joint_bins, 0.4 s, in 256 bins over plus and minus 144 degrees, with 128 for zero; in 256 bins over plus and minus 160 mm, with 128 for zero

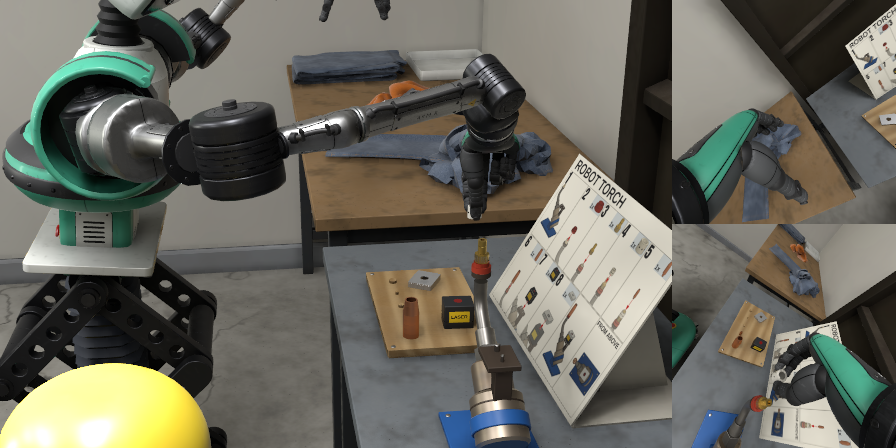R joints 109 57 -97 82 126 -73 -56, 534 -238 303, 0 0 -100, 21 98 0, 12, tips 14 33 125, 24 60 125, 6 60 126, -10 42 56, -22 42 51. L joints 66 74 -12 107 79 -105 20, 434 401 463, 0 0 -100, -100 0 0, 96, tips 15 12 123, 21 -106 124, 4 -106 125, -13 -107 122, -28 -104 102. Torso joints 269. Base. Camera 243 -1446 777, 7 92 -38, 100 -9 -2

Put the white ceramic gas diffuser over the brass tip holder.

126 129 129 125 128 127 124 0 128 128 128 128 128 128 128 128 128 128 128 128 128 128 128 128 128 128 128 128 128 128 255 128 128 128 128 128 128 128 128 128 128 128 128 128 128 128 128 128 128 128
